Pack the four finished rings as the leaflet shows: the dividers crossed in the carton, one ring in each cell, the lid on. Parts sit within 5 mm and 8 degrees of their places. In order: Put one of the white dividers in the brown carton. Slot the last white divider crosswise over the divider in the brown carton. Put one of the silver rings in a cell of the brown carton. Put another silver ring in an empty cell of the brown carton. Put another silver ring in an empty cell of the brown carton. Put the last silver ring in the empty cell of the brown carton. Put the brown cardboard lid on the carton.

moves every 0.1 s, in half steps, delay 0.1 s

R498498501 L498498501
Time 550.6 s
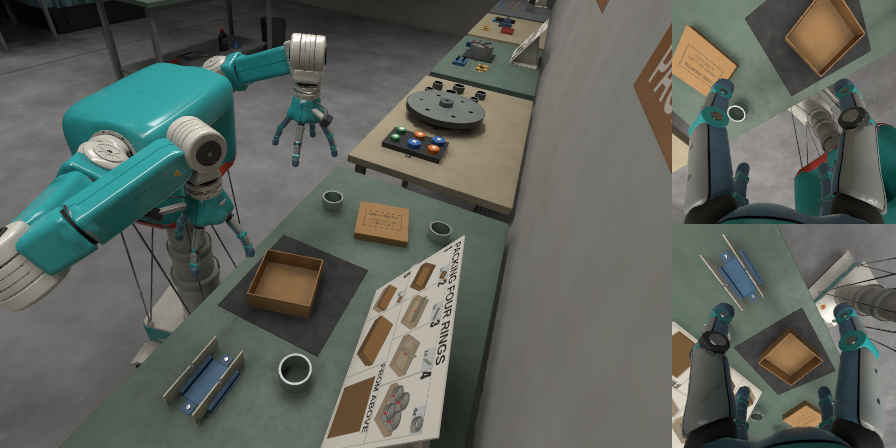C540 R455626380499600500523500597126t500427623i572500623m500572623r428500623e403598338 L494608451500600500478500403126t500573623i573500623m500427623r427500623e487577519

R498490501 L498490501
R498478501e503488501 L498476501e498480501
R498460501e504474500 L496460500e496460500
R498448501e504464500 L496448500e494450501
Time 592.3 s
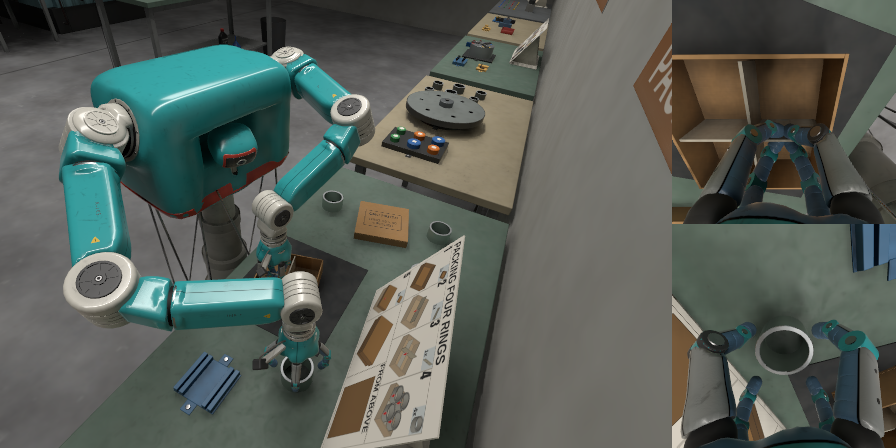C540 R497678348500600500501500600081t500453623i547500623m500547623r453500623e426616343 L481678409501600501417501444001t500508622i508500623m500493622r493500622e521593459

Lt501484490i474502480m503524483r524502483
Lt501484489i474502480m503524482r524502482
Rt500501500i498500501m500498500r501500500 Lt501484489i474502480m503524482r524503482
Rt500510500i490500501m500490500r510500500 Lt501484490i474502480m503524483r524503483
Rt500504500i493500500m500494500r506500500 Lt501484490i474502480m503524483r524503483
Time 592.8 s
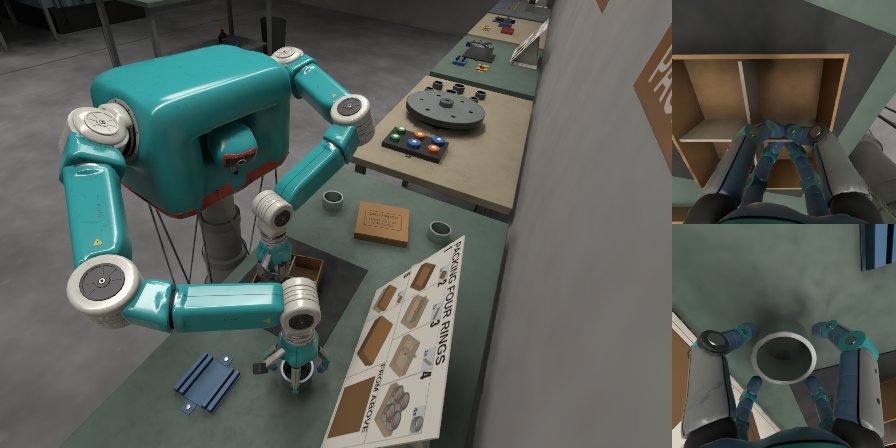C540 R497680348500600500501500600080t500453623i546500623m500547623r453500623e426617343 L481678409501600501417501444001t500508622i508500623m500493622r493500622e521593459

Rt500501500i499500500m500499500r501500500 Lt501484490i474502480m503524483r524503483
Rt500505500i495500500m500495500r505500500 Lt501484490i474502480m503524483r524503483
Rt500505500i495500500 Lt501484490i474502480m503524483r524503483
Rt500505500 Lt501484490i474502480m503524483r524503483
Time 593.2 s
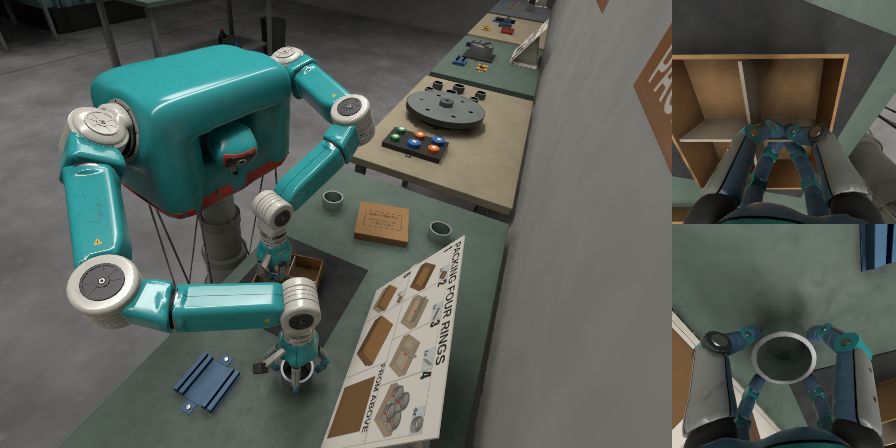C540 R497680348500600500501500600067t500460624i540500623m500540623r460500624e426617343 L481678409501600501417501444002t500508622i508500623m500493622r493500622e521593459

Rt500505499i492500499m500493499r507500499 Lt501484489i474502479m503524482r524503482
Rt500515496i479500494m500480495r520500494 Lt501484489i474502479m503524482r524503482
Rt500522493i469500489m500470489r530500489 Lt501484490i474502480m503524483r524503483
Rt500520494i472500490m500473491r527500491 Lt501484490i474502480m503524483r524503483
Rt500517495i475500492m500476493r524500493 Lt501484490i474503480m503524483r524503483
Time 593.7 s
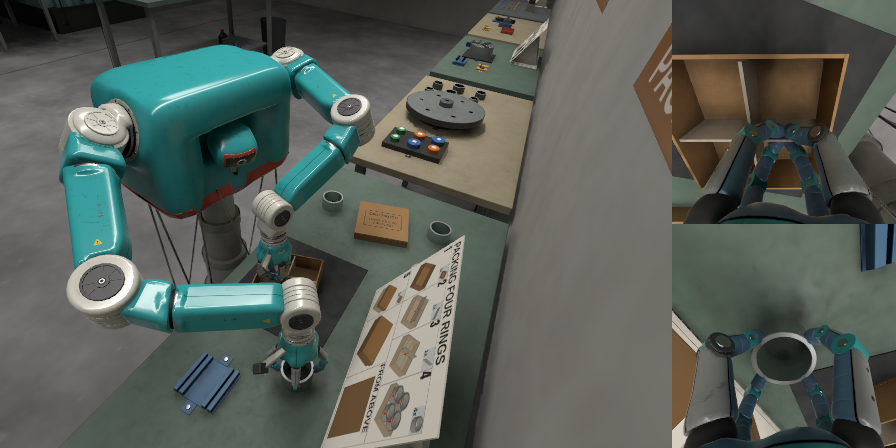C540 R497680348500600500501500600062t500463623i538500623m500538623r462500623e426617343 L481678409501600501417501444002t500508622i508500623m500493623r493500622e521593459

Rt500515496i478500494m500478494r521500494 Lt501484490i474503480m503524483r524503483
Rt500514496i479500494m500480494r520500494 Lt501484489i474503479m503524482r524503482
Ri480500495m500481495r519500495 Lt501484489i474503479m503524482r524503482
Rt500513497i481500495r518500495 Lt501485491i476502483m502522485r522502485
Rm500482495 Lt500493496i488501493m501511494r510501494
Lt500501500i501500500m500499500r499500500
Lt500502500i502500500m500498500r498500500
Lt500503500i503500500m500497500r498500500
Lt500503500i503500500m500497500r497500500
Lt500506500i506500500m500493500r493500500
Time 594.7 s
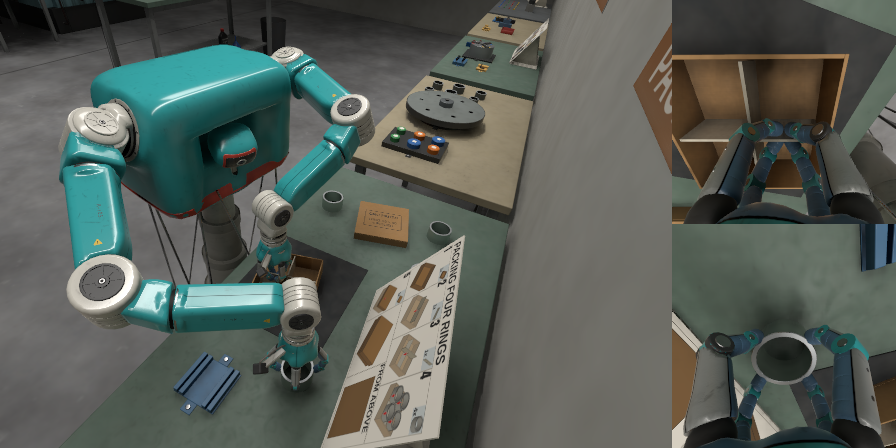C540 R497680348500600500501500600062t500463623i538500623m500538623r462500623e426617343 L481678409501600501417501444009t500511623i511500623m500490623r490500623e521593459

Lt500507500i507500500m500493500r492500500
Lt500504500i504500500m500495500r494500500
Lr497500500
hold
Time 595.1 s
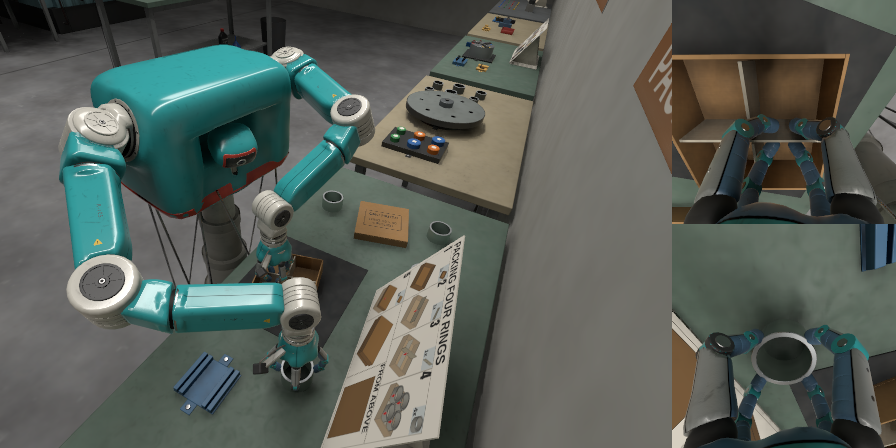C540 R497680348500600500501500600062t500463623i538500623m500538623r462500623e426617343 L481678409501600501417501444020t500517623i517500623m500484623r483500623e521593459

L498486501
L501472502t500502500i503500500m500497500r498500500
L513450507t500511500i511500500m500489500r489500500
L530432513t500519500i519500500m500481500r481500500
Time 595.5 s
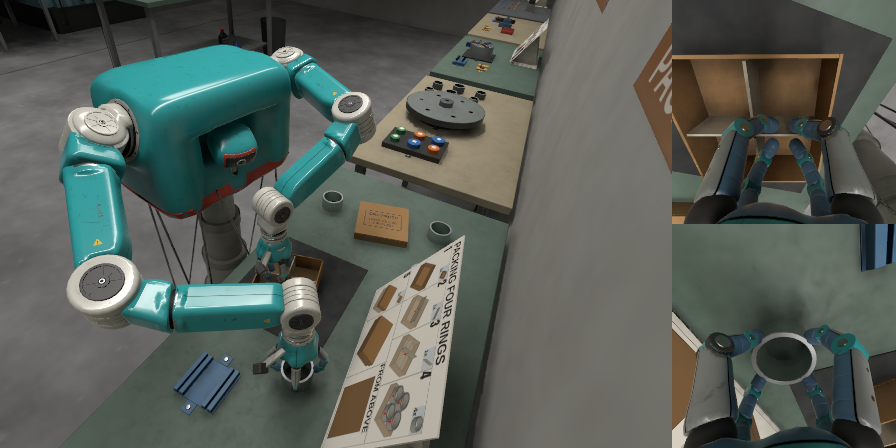C540 R497680348500600500501500600062t500463623i538500623m500538623r462500623e426617343 L482673410501600501417501444027t500520623i519500623m500480623r480500623e523589460

R501474502 L553440523500496500500t500524500i525500500m500475500r475500500
R499444503 L577462533500492500500t500520500i522500500m500478500r478500500
R499414512499490498500 L586482538500484500500r486500500
R496398527500474500500 L581492536500472500500
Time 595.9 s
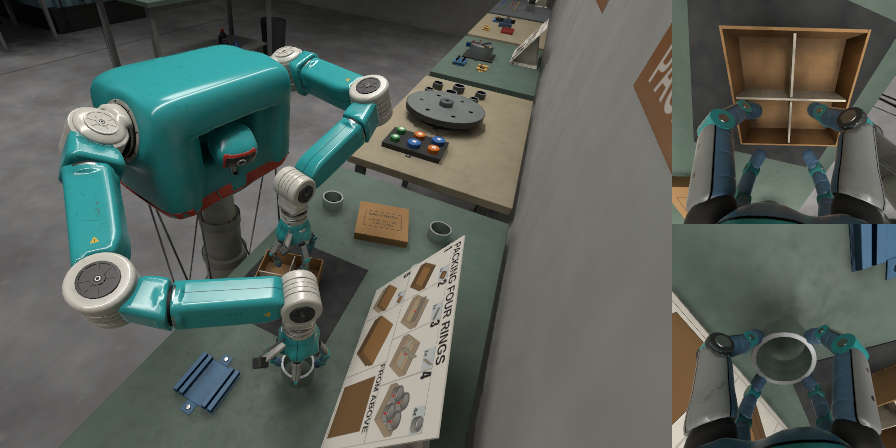C540 R497671348500600500499500600062t500463623i538500623m500538623r462500623e426613342 L496664416501600500421501439076t500545623i544500623m500456623r456500623e534582470

R495414557500466500500 L577498533500464500500t500502500m500497500
R496448589500464500500 L576498532500464500500
R497478608500464500500 L576498532500464500500
R495490614500462500500 L577498533500462500500
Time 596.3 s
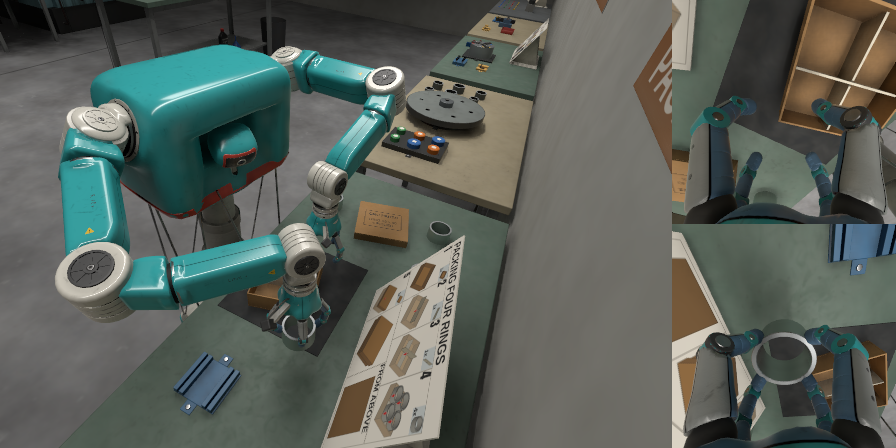C540 R497659365500600500473500596062t500463623i538500623m500538623r462500623e429608342 L513664423500600500440501420080t500547623i547500623m500453623r453500623e543581481

R495498614500462500500 L575498534500462500500
R495500614500464500500e543506525 L576496532499464498500
R496506607500470500500 L577496529499464498500
R497512592500476500500 L580498525500464500500
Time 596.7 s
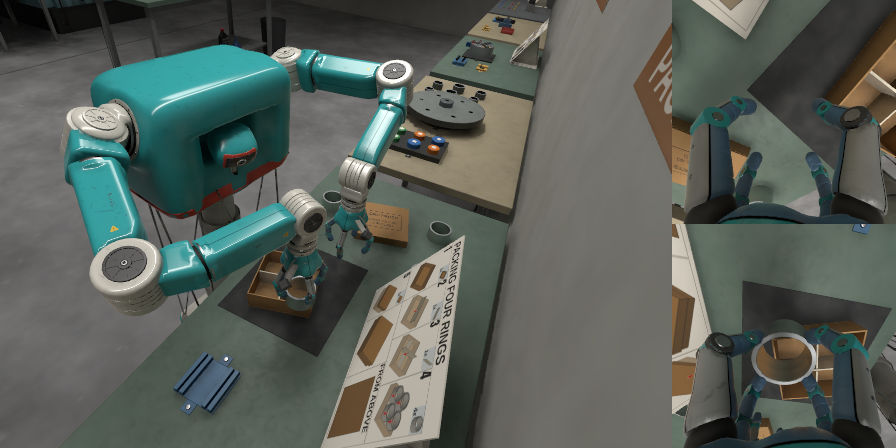C540 R496660389501600500449501586062t500463623i538500623m500538623r462500623e438610347 L530664430501600500464500407081t500547623i547500623m500453623r453500623e549581492

R496510561500486500500 L581498515500462500500
L582498504500462500500e508504519
L578498490500464500500e502508504
L578498481500464500500e498514492
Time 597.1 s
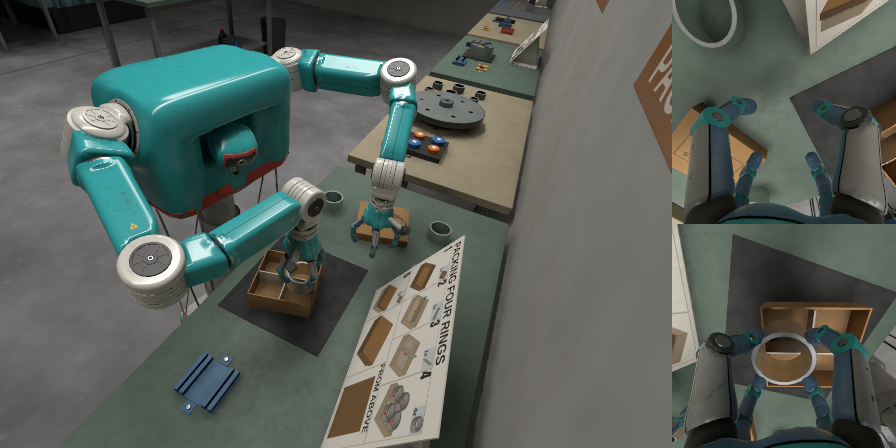C540 R496662396501600500444501583062t500463623i538500623m500538623r462500623e441612350 L547664431500600500491500400081t500547623i547500623m500453623r453500623e551582497

L577496474500464500500e493516479
R499496503 L576496473499464498500
L575498471499464498500
Rm501482496 L574498469500464500500
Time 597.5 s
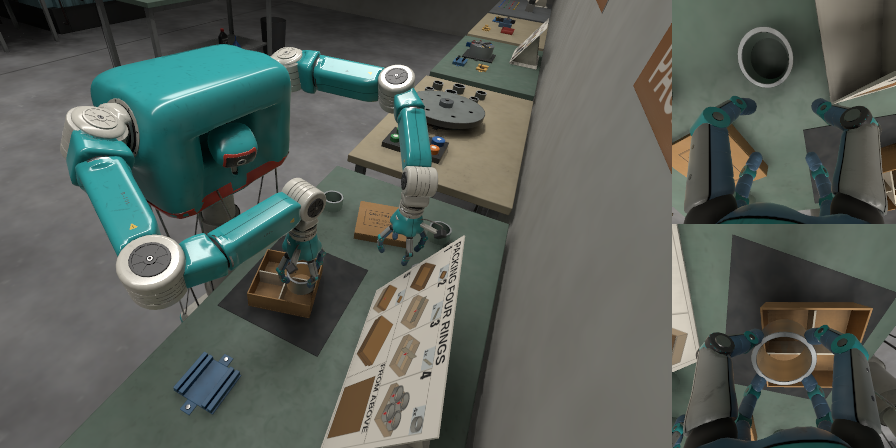C540 R496662397501600500444500583062t500463623i538500623m500538623r462500623e441612350 L565664425500600500519500402081t500547623i547500623m500453623r453500623e549586491

R498494501m501482496 L572496470500472500500
Rm501482496 L567496473499482498500
Rm501482495r517500496 L548498483499490498500
Rm501482495 L521496493
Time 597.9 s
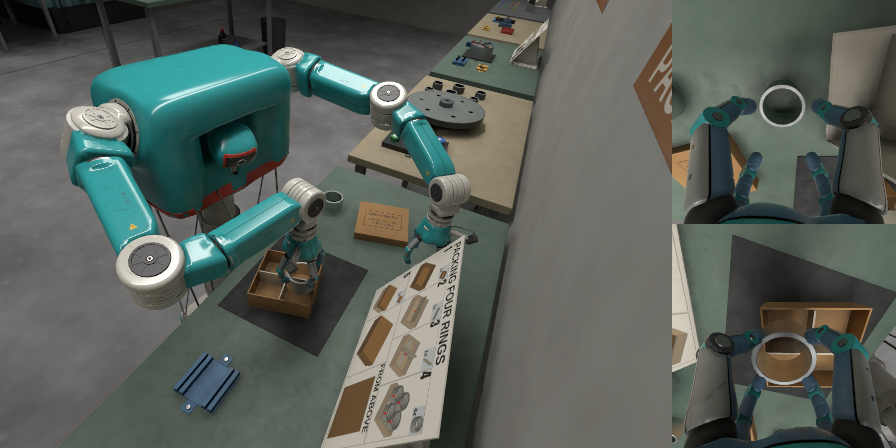C540 R496662396500600500444500583062t500463623i538500623m500538623r462500623e441612350 L578665419499600500533500406081t500547623i547500623m500453623r453500623e543594480

Rt500512497m501482495
Rm501482495
Rm501482495
Rm501482495
Rt500513497m501482495
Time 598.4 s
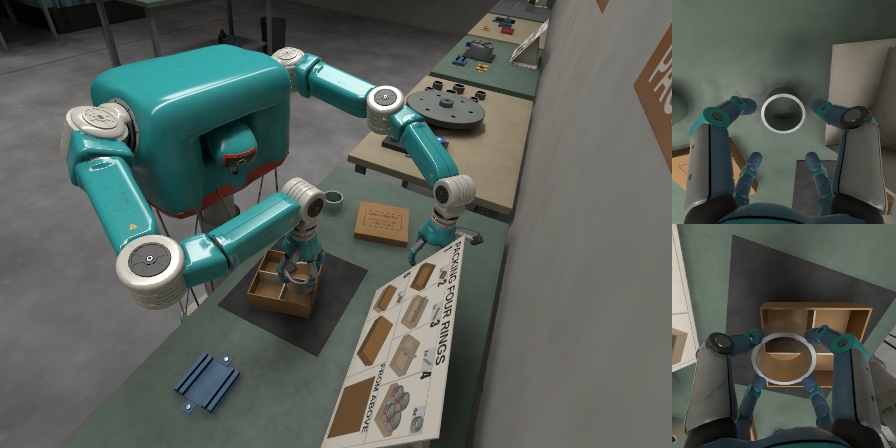C540 R496662396501600500444500583062t500463623i538500623m500538623r462500623e441612350 L579664419500600500533500406081t500547623i547500623m500453623r453500623e543594480

R498496501m502482495r518500496
Rm502482495
Rm502482495
Rm502482495
R499496503m502482495
R498498501t500512497m502482495
R493506499501500502500m502482495
R486514496m502482495
R490514499m502482495
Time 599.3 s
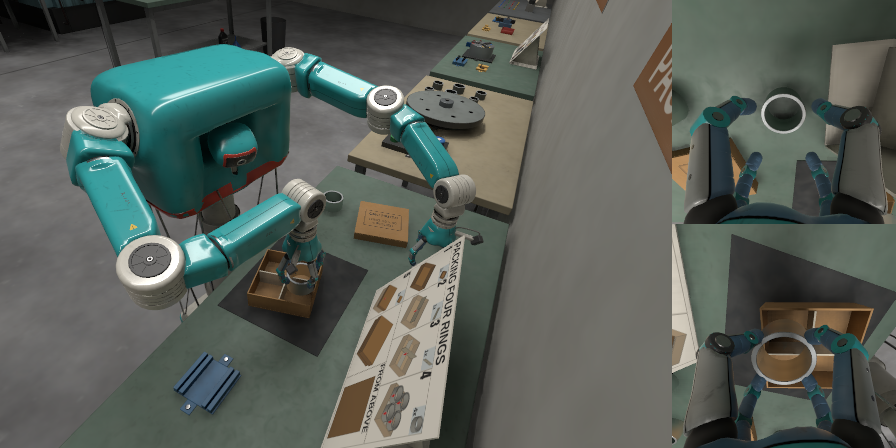C540 R496664396500600500444500583062t500462623i538500623m500538623r462500623e440613350 L579664419500600500533500406081t500547623i547500623m500453623r453500623e543594480

R496510500m502482495
R499512503m502482495
R499520503m502482495
R498526501m502482495
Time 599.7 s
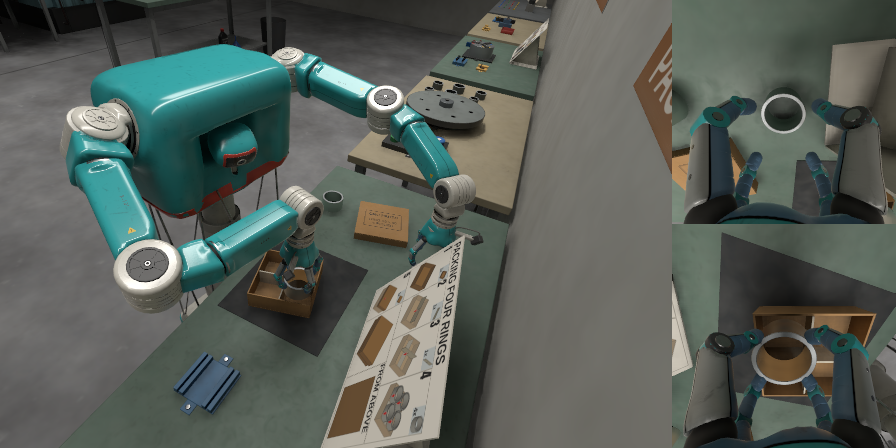C540 R495668396500600500444500583062t500462623i538500623m500538623r462500623e439615350 L579664419500600500533500406081t500547623i547500623m500453623r453500623e543594480

R497528499m502482495
R500524500m502482495
R498520501m502482495
R498516501m502482495
